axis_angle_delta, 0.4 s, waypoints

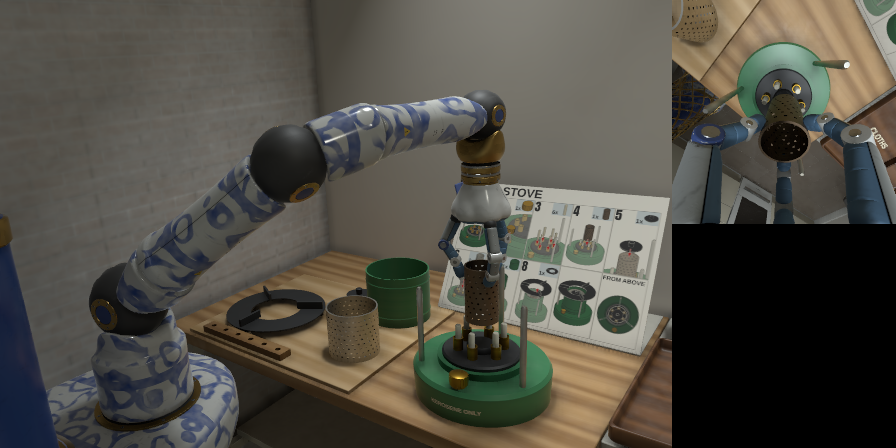R 396 -433 215, 1 0 -100, 10 -100 0, 49, tips 0 -32 146, 28 17 146, -29 16 146. Base. Camera -467 -661 559, 84 48 -27, 48 -88 -7

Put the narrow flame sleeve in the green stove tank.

position: 0.0 0.1 -2.4; gripper: 3.4; thumb: 0.0 1.6 -0.6; index: -1.9 -1.0 -0.7; middle: 2.0 -1.2 -0.8
base: 0.0 0.0 0.0
